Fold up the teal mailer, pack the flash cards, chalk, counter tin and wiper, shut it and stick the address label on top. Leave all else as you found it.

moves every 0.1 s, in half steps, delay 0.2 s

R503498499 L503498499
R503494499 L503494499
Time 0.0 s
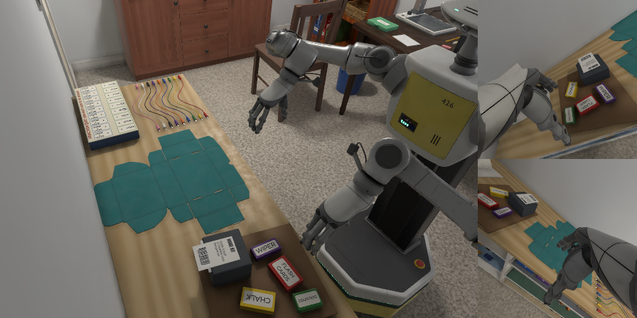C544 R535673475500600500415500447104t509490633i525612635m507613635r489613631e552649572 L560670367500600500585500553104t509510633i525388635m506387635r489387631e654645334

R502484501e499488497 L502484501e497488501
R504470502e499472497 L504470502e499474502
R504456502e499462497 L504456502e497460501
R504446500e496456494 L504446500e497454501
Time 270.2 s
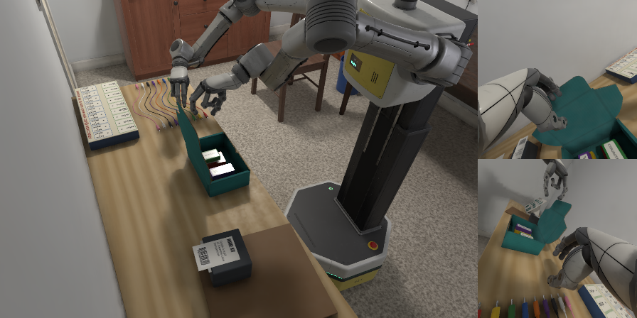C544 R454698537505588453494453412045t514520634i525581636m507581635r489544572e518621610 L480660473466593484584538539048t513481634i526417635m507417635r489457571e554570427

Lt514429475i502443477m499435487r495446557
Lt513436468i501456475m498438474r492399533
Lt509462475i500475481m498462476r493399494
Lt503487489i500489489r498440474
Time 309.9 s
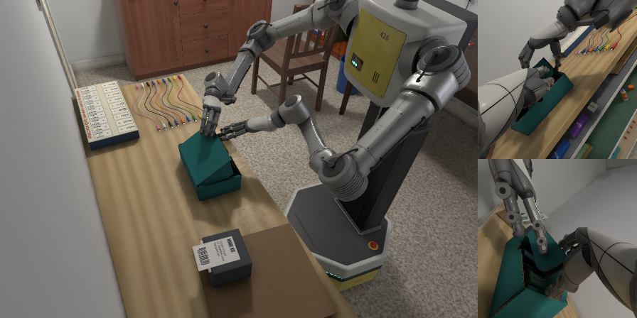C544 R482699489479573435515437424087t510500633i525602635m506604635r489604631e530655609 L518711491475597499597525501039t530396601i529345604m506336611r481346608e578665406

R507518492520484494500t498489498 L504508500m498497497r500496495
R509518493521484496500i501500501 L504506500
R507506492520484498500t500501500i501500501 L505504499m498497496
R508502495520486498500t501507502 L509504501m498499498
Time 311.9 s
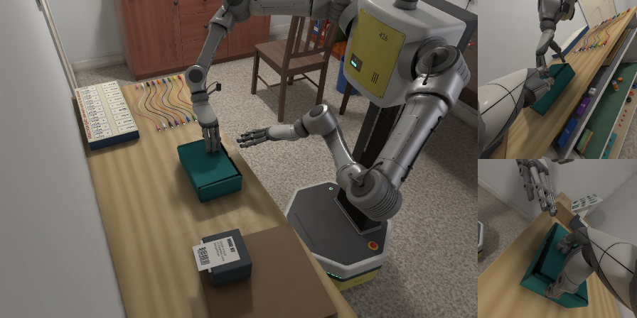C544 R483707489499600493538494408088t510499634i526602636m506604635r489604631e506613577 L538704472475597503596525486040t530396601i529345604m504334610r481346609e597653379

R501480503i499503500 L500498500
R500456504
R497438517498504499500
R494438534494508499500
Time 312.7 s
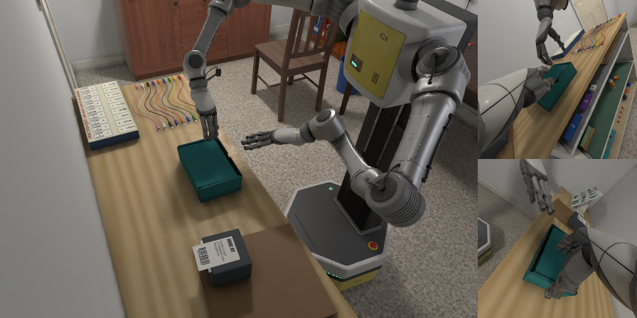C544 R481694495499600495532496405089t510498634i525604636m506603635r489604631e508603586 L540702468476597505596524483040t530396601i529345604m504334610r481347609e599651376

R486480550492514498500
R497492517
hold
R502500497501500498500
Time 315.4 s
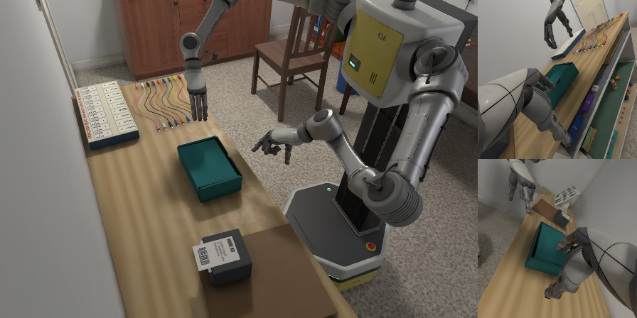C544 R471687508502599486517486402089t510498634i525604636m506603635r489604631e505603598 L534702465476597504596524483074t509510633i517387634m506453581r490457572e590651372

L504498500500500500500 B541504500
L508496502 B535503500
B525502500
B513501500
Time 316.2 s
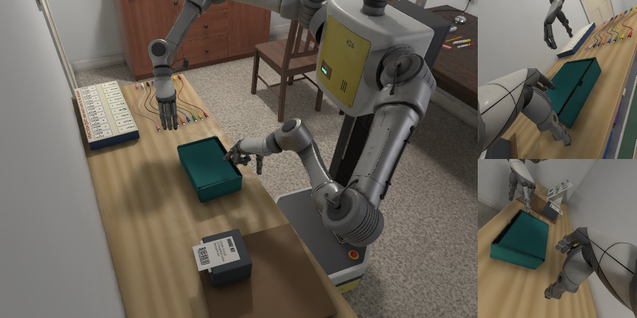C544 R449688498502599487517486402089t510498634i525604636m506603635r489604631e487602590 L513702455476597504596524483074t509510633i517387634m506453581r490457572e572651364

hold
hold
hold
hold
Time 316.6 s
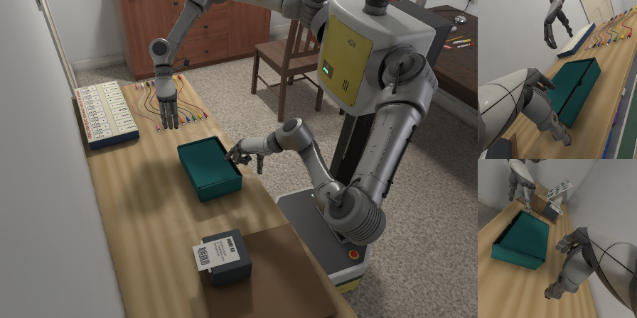C544 R449688498502599487517486402089t510498634i525604636m506603635r489604631e487602590 L513703455476597504596524483074t509510633i517387634m506453581r490457572e572651364

hold
hold
hold
hold
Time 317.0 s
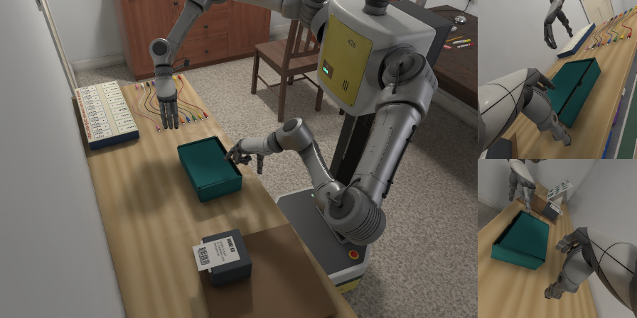C544 R450688498502599487517486402089t510498634i525604636m506603635r489604631e487602590 L513702455476597504596524483074t509510633i517387634m506453581r490457572e572651364

hold
R537498515t500501500m500498500r500498500 L486476466502494492500t501497501i500507502
R571498533t501504500i500496500m500494500r500495500 L470454430504490481500t501494501i500511502
R586498540t501508500i500493500m500491500r500492500 L464446416504488477500t502491501i500512501e508388451
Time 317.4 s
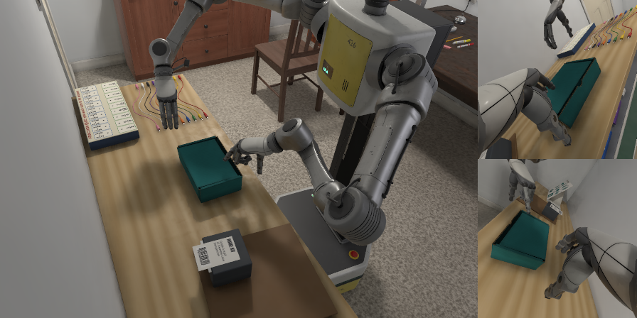C544 R450688498502599487517486402089t510498634i525604636m506603635r489604631e487602590 L513702455477597505596523483074t509510633i517388634m506453581r490457572e572651364

R586498540t502510500i500490500m500490500r500490500 L465450414506486475500t502490500i500511500e510388460
R584500539t502510500i500490500m500489500r500489500 L460462408506484475500t502491500i500509500e515398467
R576500536t502510500i500490500m500489500r500489500 L456474406506484475500t502491500i500510500
R548498522t502510500i500490500m500489500r500489500 L457482404506484475500t502491500i500510500
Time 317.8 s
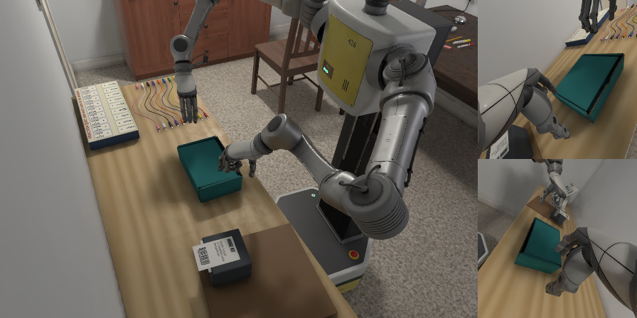C544 R470688508501599487517487402067t512509634i525593636m506591635r489592631e496598604 L504692434496600508600505495052t511497634i517405636m506453581r490457572e575625353

R519498507t502510500i500490500m500489500r500489500 L457484404507484474500t502490500i500510500
Rt502509500i500490499m500490500r500489500 L457488401507486474500t502490500i500510500
R500500500t501509500m500495500r500495500 L458488403504486474500t502490500i500505500
Rt500503500i500494500m500497500r500496500 L460488404504484474500t501492500i499506499
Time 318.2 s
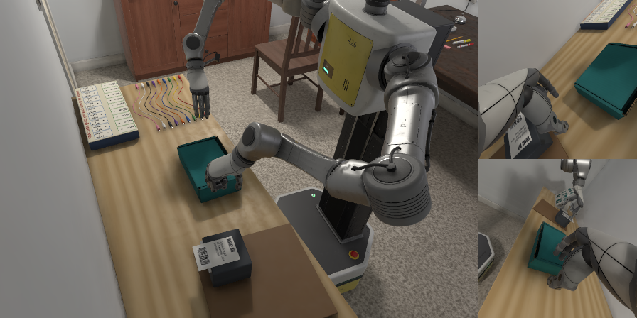C544 R476688511502599487517486402041t514521634i525580636m506577635r489578631e499597608 L495689414514598513599485506034t513486634i517417636m506453581r490457572e577610350

Rt500503500i500496500 L459488405504484474500t501493500
Ri500499500m500498500 L459488405506484475500t500498499i501510498m500500499r500500499e463466519
Rt501511498i499496499m500496499 L459488405506484475500t500502500i500501500m500499500e456480523
Rt500502500i500499500m501500500 L458488403504484474500t500499500
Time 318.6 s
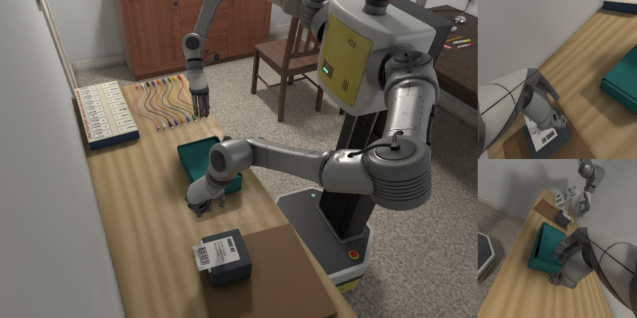C544 R476688511502599487517486402033t514526634i525574635m506574635r489574631e499597608 L488687395529594519594468515023t514477634i516422635m507453580r490457572e575603351

Rt500504500i500497500m500499500 L459492405504484474500t500496500i500501500
Rt499496501i500501501m500502501 L463502410504486474500t501485497i501513497m500500497r500500498
Rm500501500 L468516422503488479500t500499500i500499500m500501500r500500501
Rm500501500 L482544452501492487500i499495501m500500501r500500501
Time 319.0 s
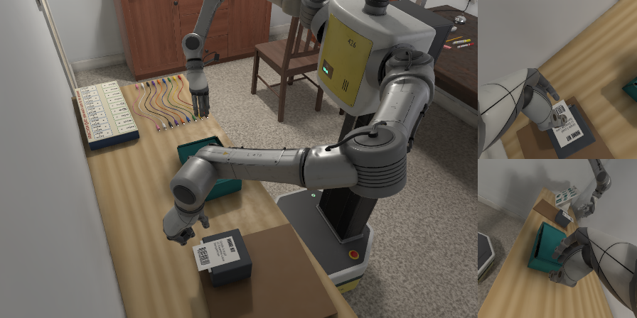C544 R476688511502599487517487402026t515531634i525572635m507572635r489574631e499597608 L479685375543586528584450523020t514475634i517425635m507453580r490456571e566601356

L495562481m500500502
L503546495497500498500
hold
hold
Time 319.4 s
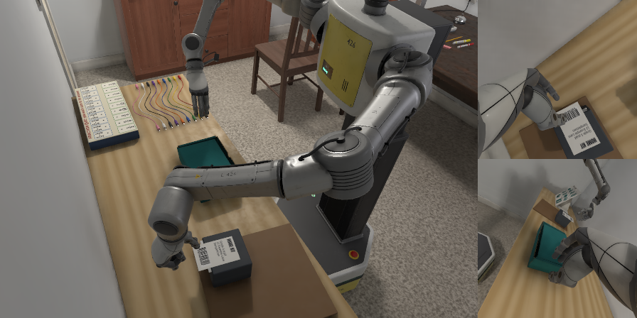C544 R476688511502599487517487402029t515528634i524573636m507573635r489574631e499597608 L475694366549581532578443526021t514475634i516424635m507453580r490456571e556609363

hold
hold
hold
hold
L502500501
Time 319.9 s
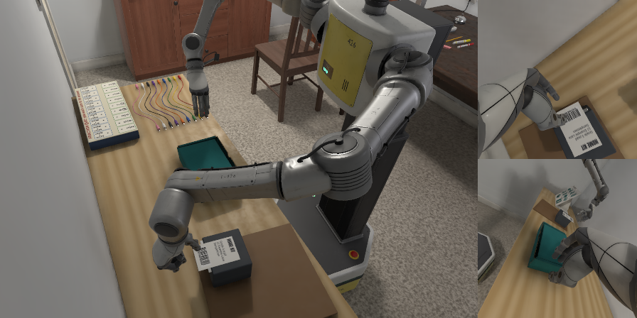C544 R476688511502599487517486402029t515528634i524573636m507573635r489574631e499597608 L475695366549581531578443526021t514476634i516423635m507453580r490456571e555610363

R502498501
hold
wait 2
L511512504
L519528507
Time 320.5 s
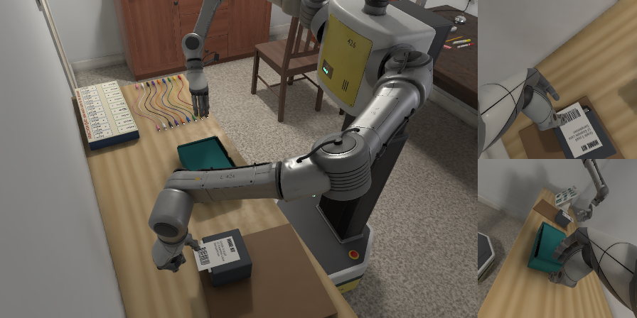C544 R476688511502599487517486402029t515528634i524573636m507573635r489574631e499597608 L475695366549581531578443526021t514476634i516423635m507453580r490456571e555611363

L521532508e503510499
L518526509
L517522510
L518522509
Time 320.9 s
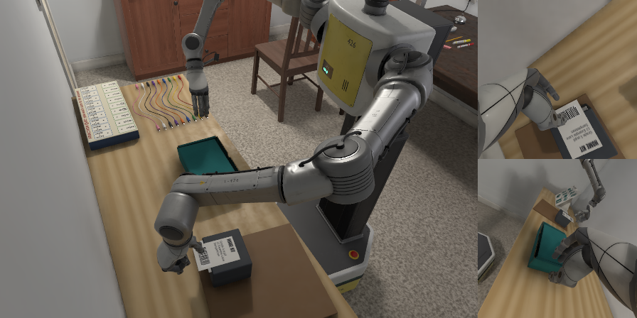C544 R476688511502599487517486402029t515528634i524573636m507573635r489574631e499597608 L478701367549581531578443526021t514476634i516423635m507453580r490456571e557612362

L513512506
hold
L502498501
hold
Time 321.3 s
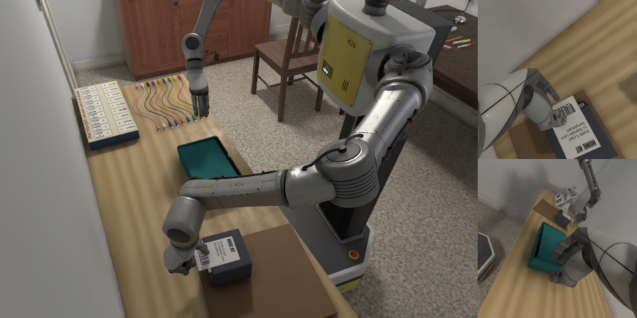C544 R476688511502599487517486402029t515528634i524573636m507573635r489574631e499597608 L481704369549581531578443526021t514476634i516423635m507453580r490456571e558613361

Lt500498500i500501500
Lt501495500i500504500
hold
Lt501496500i500504500
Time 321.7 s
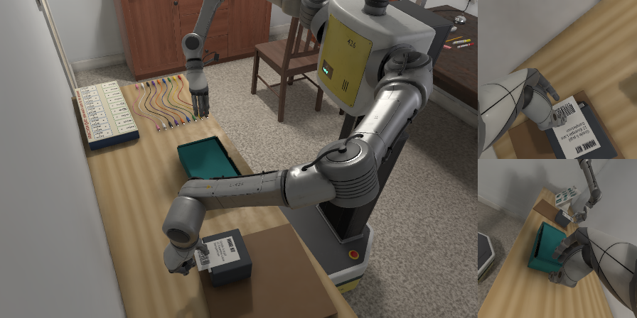C544 R476688511502599487517486402029t515528634i524573636m507573635r489574631e499597608 L481704369549581531578443526020t514475634i516424635m507453580r490456571e558613361

Lt501497500i500504500
Lt501497500i500504500
Lt501497500i500505500
Lt500497500i500505500
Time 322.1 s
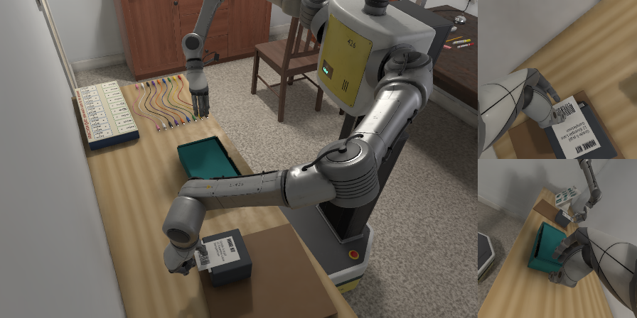C544 R476688511502599487517486402029t515528634i524573636m507573635r489574631e499597608 L481704369549581531578443526012t515469634i517429635m507453580r490456571e558613361

Lt500497500i500505500
Lt500497500i500505500
Lt500497500i500505500
Lt501497500i501505500
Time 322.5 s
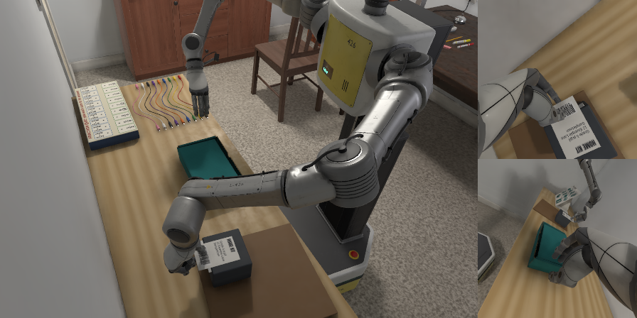C544 R476688511502599487517486402029t515528634i524573636m507573635r489574631e499597608 L481704369549581531578443526006t516466634i517435636m507453580r490456571e558613361

Lt501497500i501505500
Lt501497500i501505500
Lt500497501i500505500
Lt500499500
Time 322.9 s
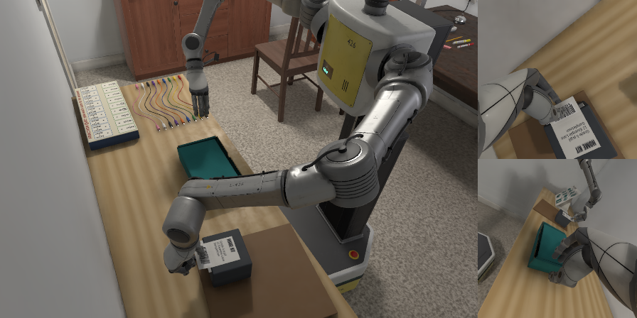C544 R476688511502599487517486402029t515528634i524573636m507573635r489574631e499597608 L481704369549581531578443526000t516462634i518441636m507453580r490456571e558613361

Lt500495498i501507497m500500499r500500499
Lt501488495i502513494m500500497r500500497
Lt502483494i503516493m500500496
Lt501483494i502513495r500500497
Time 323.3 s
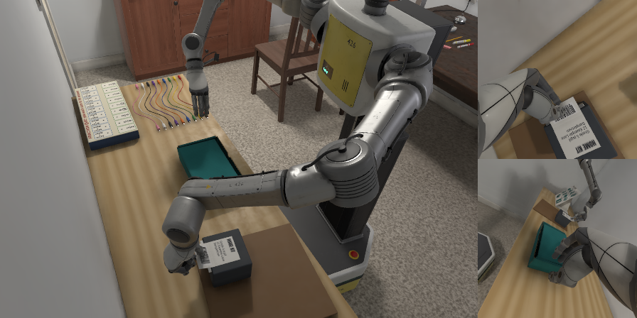C544 R476688511502599487517486402029t515528634i524573636m507573635r489574631e499597608 L481704369549581531578443526000t517462634i518444635m507453580r490456571e558613361

Lt501483494i502512495m500500497r500500497
R501500498 Lt501483494i502511495m500500497r500500497
Lt501484494m500500497r500500497
L503500499t501484494m500500497r500500497
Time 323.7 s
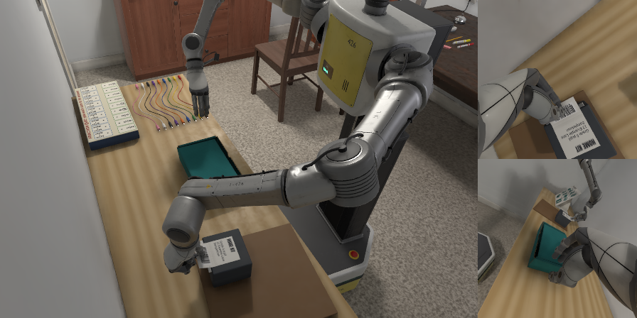C544 R476688511502599487517486402029t515528634i524573636m507573635r489574631e499597608 L481704369550581531577442526000t517461634i518447634m507453575r490456566e558613361

L504488500t501485495m500500497r500499497
L504476500t501485495m500500497r500499497
L506464501t501484494m500500497
L510456503t501484495m500499497r499499498
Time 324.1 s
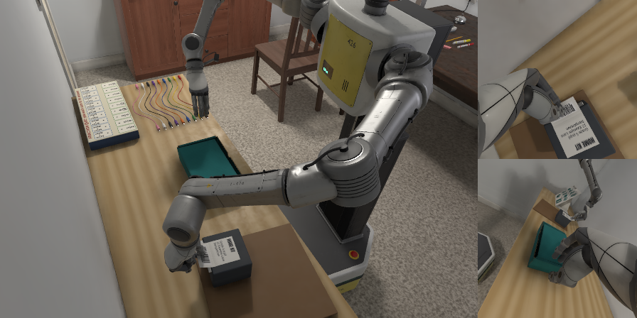C544 R476688511502599487517486402029t515528634i524573636m507573635r489574631e499597608 L481703369550581531577442526000t517460633i518447634m507453571r490456563e559613361

L514450504t501486495
L516446505t501486495r500498499
L510434503t501486495
R502498501 L507424504t501486495e505460499
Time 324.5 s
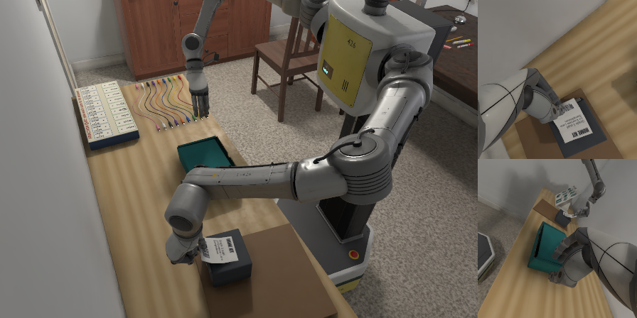C544 R476688511502599487517486402029t515528634i524573636m507573635r489574631e499597608 L483694370549581531578443526000t517458633i518447634m507452568r489455561e562607358

L501418514t501486495e498458503
L499424529t501486495e496462507
L498450562501498498500t501486495e489476510
L500478589t501486495e480488514
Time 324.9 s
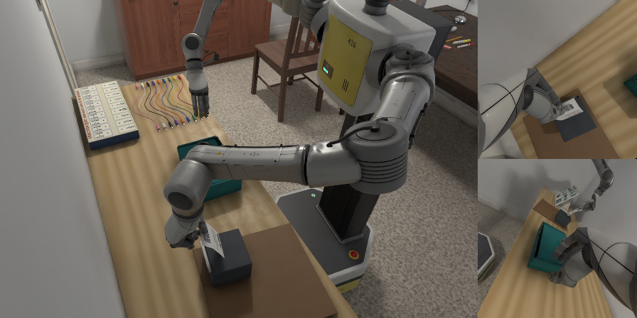C544 R476688511502599487517486402029t515528634i524573636m507573635r489574631e499597608 L484676373549582531578443526000t517458633i518447634m507452568r489453560e565596357

L499494602500498500500t501486495e473490518
L500500605500496500500t501486495
L500498605t501486495
L500500605503496499500t501486495i502511496
